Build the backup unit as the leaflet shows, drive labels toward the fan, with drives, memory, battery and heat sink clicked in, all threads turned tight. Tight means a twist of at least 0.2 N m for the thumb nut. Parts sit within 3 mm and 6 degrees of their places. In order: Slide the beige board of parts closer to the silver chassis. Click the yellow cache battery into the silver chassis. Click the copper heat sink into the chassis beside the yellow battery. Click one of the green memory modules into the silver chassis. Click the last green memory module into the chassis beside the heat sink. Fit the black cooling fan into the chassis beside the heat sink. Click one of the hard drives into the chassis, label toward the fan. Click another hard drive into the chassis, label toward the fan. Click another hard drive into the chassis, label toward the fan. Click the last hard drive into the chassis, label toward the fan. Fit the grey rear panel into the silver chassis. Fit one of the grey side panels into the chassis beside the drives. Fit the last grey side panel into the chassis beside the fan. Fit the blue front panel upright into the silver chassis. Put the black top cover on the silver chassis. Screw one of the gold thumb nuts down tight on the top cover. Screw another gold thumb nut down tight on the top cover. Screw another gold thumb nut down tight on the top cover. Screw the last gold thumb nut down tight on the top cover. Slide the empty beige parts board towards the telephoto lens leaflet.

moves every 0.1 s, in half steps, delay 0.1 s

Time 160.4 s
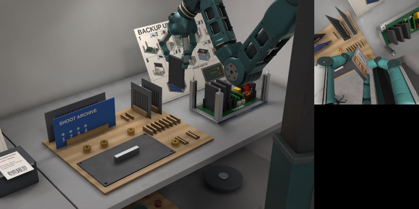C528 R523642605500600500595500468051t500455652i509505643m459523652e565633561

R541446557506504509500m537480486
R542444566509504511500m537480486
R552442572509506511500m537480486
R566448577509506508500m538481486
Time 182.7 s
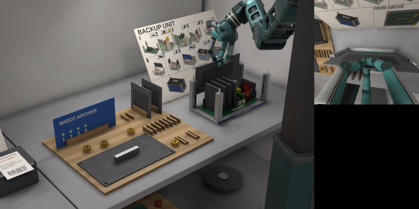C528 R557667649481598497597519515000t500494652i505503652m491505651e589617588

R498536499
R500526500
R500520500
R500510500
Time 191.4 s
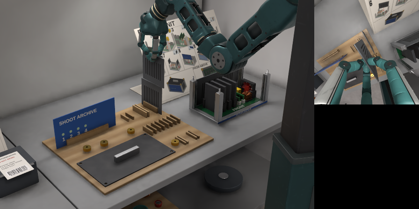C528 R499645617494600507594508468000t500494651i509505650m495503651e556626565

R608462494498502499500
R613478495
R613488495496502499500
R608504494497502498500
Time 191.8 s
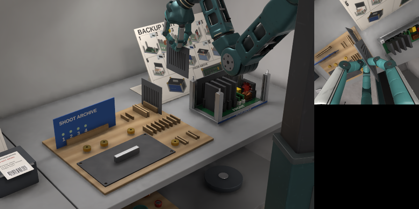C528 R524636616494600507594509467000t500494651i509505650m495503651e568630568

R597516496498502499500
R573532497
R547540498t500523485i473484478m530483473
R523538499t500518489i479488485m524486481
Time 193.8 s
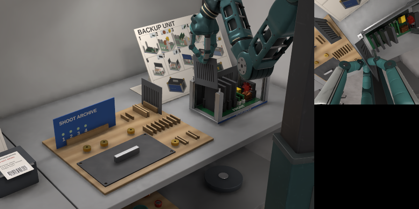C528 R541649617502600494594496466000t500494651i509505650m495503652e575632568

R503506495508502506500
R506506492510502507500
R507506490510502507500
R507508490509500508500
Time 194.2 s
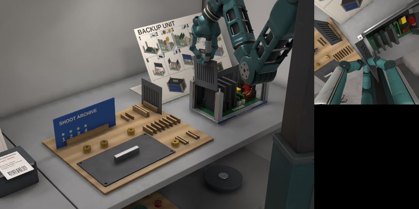C528 R542650616497600500593502465000t500494651i509505650m495503652e578636563

R507508493507498507500
R506512495507498505500
R505512496505500503500
R502510497
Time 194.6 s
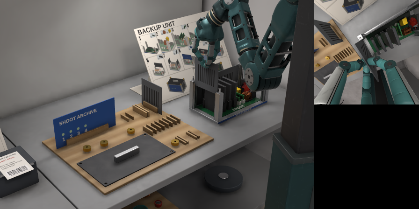C528 R543652615494600504594507466000t500494651i509505650m495503652e580638559

R501504498
hold
hold
R500516500
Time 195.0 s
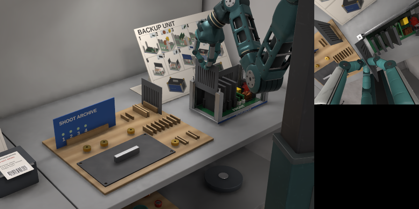C528 R543653615493600505593508465000t500494651i509505650m495503652e580639558

R500534500
R501554498
R501564498
R501568498
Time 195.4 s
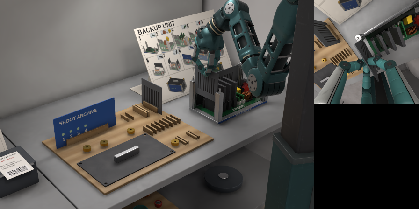C528 R543661615493600504593508465000t500494651i509505650m495503652e581640555

R500564500t500519488i477487483m526485479
R500552500t500522485i474485479m528484475
R500538500t500521486i475486481m527484476
R500526500t500518488i478487484m524486480
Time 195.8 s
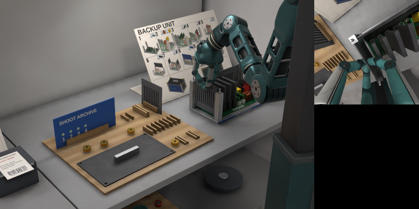C528 R544673615493600504593508465000t500494651i509505650m495503652e583642549

R500520500t500518489i479488485m524486481
R498512499
Rt500519488i477487483m526485479
Rt500522485i474485479m528484475
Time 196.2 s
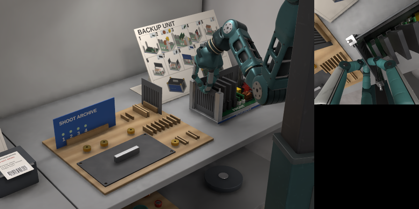C528 R543676615493600505593508465000t500494651i509505650m495503652e584643548

Rt500524483i472484476m531482471
R500506500t500525482i470483474m532481469
R500504500
R500502500500500500500i471483475m532482470
Rt500518488i477487483m524486479
Rt500503497i492495496m507496494
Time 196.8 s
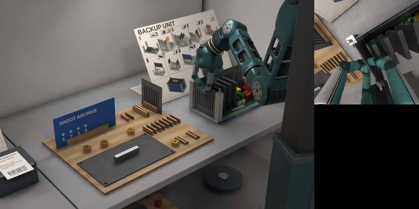C528 R543676615494600506593508465000t500494651i509505650m495503651e584643547

Rt500492501i503501502m494504500
Rt500492502i504502502m492504501
Rt500493502i504502502m492504501
R500500500i504502502m494504502
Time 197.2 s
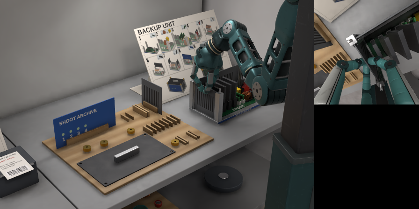C528 R543676615494600506593508465007t500488651i511506651m491505651e584643547

R500486500m498501501
R499472502t500497500i506503501m498501500
R495456504t500495500i505503500m497502500
R486452503i503502500
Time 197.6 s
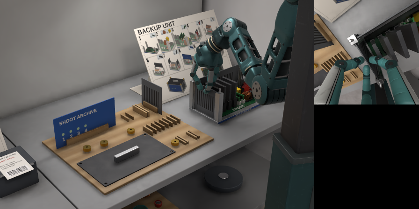C528 R543673615493600506593508465016t500484653i515508653m486508653e584643548

R461456507498500499500i501501500
R435464516497500498500
R410472521495498497500
R395478525496498495500
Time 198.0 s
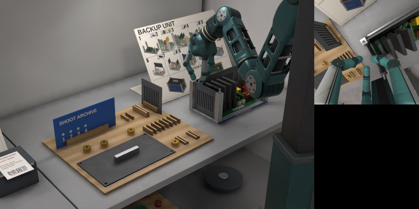C528 R534664617495600504594507465024t500480653i518510653m483510653e576638557

R388486525498498496500
R388492525498498496500
R395500522497498498500
R402506522497498498500
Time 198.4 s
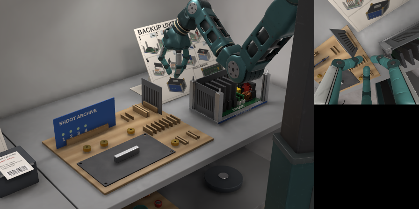C528 R511661622498600501594502467024t500480653i518510653m483510653e562629566

R421516519
R439522514500498500500
R465528508
R485524504
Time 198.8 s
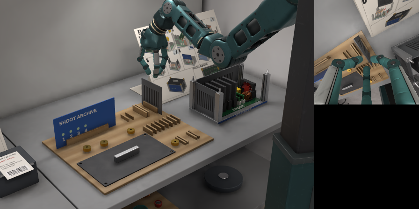C528 R497664625500600499595500468024t500480653i518510653m483510653e554622570

R499516502
hold
hold
hold
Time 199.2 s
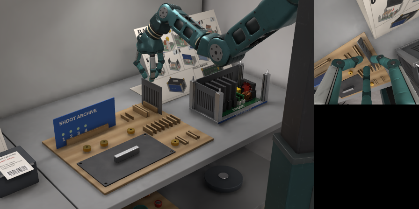C528 R495667625499600500595500468024t500480653i518510653m483510653e554622570

R500512500501500498500
R501522498
R501532498
R502534501t500503500i497498500m503498500
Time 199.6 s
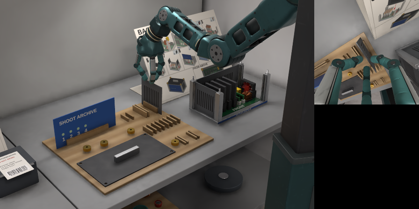C528 R495671625500600500595500468024t500480653i518510653m483510653e554622569

R500530500t500503499i495497498m504497498
R501522498t500512494i484491491m516491491
R500512500t500502499i498499499m502499499
Rt500509496i489494494m511494494
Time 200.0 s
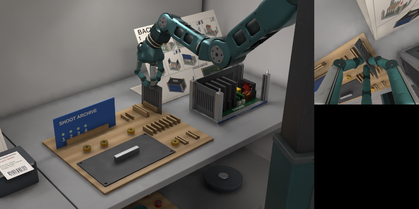C528 R496676625500600500595500468006t500487650i509505649m491505649e554623569

Rt500515492i480488486m519489487
Rt500523486i471483476m528484477
R500500500t500518488
Rm524486479
hold
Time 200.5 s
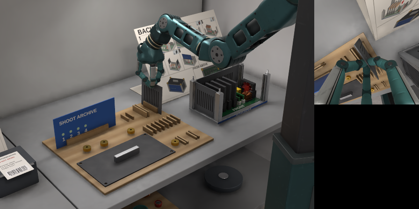C528 R496676625500600500595500468000t500494647i509505649m494503648e554623569

hold
R500490500
R500478500
R500468500
R500464500
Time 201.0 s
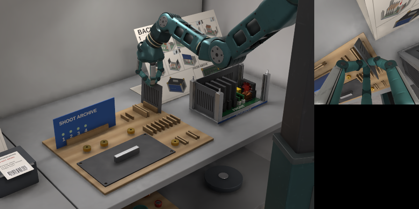C528 R496674625500600500595500468000t500494647i509505649m494503648e554623569

R500468500
R500476500
R500488500
hold
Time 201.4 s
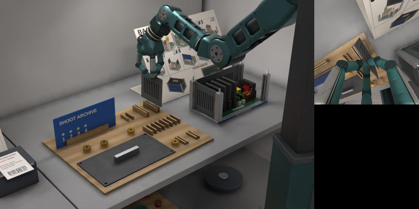C528 R496668625500600500595500468000t500494647i509505649m494503648e554622569

hold
R502486501
R506468502
R517446507
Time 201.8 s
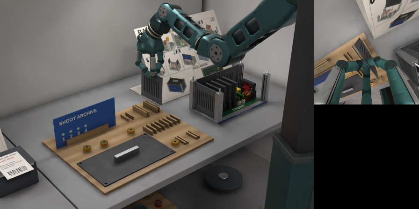C528 R496665625500600500595500468000t500494647i509505649m494503648e554622570

R532432510
R552424516498500499500
R571426520
R584434526
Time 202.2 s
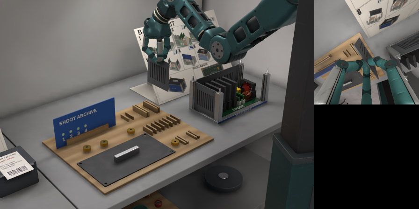C528 R503652628500600500595500468000t500494647i509505649m494503648e555621572

R592442529498502499500
R596452530499502497500
R599458529
R601464530
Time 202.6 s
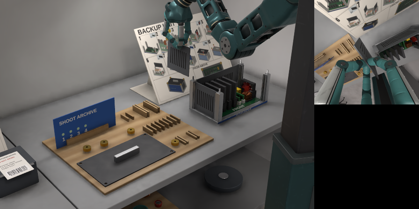C528 R522641634501600500594499467000t500494647i509505649m494503648e562620578

R602468531498502499500
R604474533
R604478533499502497500
R605482531
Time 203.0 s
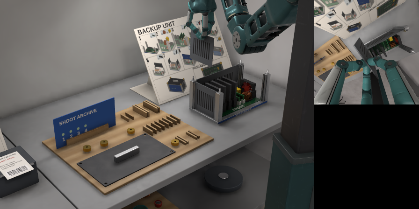C528 R543635640501600500594499466000t500494647i509505649m494503648e573618584

R605486531
R607492532499502497500
R605498534
R604504533
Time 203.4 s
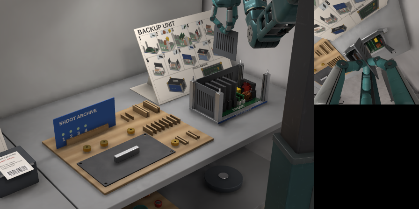C528 R567633648503600500594498465000t500494647i509505649m494503648e587615590

R604512533
R594522529501502498500
R583532523
R559542516
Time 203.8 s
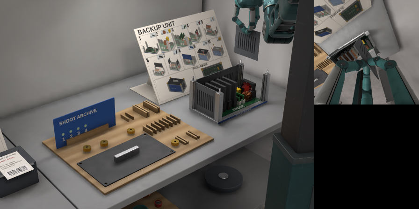C528 R587637654503600500593497464000t500494647i509505649m494503648e597613591

R538546512
R515540506
R504528501
R498514499
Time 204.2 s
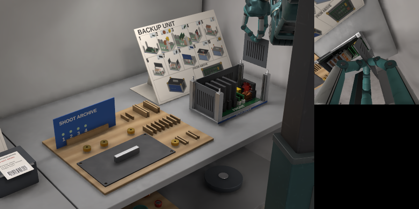C528 R592644655503600500593497464000t500494647i509505649m494503648e600614590

R500506500
hold
hold
R499500502497502498500
R497500505493502495500
